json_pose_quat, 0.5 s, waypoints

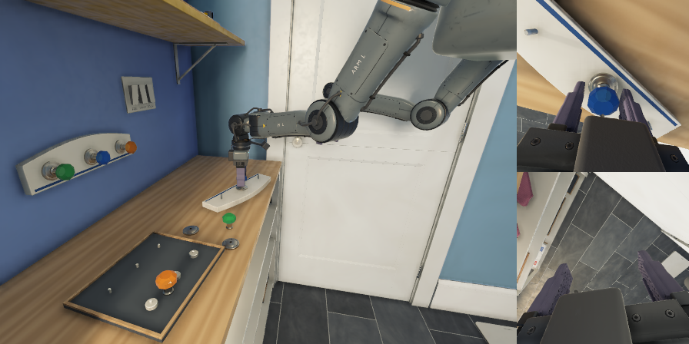R 542 -155 158, 0 0 -100, 0 -100 0, 94. L 563 279 53, 0 0 -100, 81 -59 0, 49. Base. Camera -170 708 405, 77 -53 -35, -56 -83 2
{"right": {"position": [0.542, -0.155, 0.158], "rotation": [0.000, 1.000, 0.000, 0.000], "gripper": 0.094}, "left": {"position": [0.563, 0.279, 0.053], "rotation": [0.000, -0.891, -0.454, 0.000], "gripper": 0.049}, "base": [0.000, 0.000, 0.000]}

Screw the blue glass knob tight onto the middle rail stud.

{"left": {"position": [0.564, 0.278, 0.053], "rotation": [0.000, -0.893, -0.450, 0.000], "gripper": 0.027}}
